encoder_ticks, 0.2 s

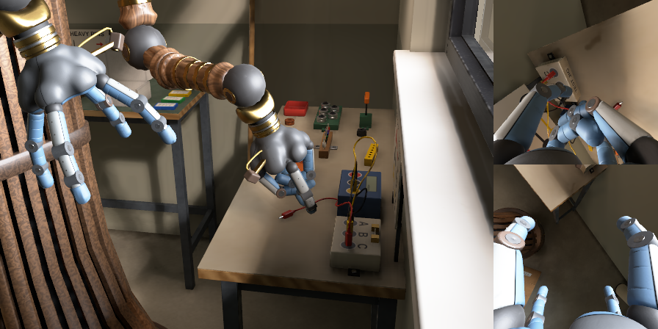R joints -15 -10 21 137 19 -111 65, 478 -227 1179, 27 21 -94, 49 -87 -5, 195, tips 0 -110 179, 109 0 179, 0 109 179, -109 0 179. L joints 12 3 -32 92 -19 -79 69, 631 155 964, 36 23 -90, -60 -69 -41, 0, tips 0 -26 137, 22 0 179, 0 24 95, -22 0 179. Torso joints 698. Camera 1108 -756 1507, -52 75 -40, 83 55 -4
1873,1933,2290,3603,2259,788,2791,195,0,-110,179,109,0,179,0,109,179,-109,0,179,2187,2078,1682,3096,1832,1146,2831,0,0,-26,137,22,0,179,0,24,95,-22,0,179,698

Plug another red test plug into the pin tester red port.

1872,1933,2289,3603,2258,788,2791,195,0,-110,179,109,0,179,0,109,179,-109,0,179,2231,2089,1731,3118,1976,1065,2758,0,0,-34,122,23,0,179,0,24,106,-22,0,179,698
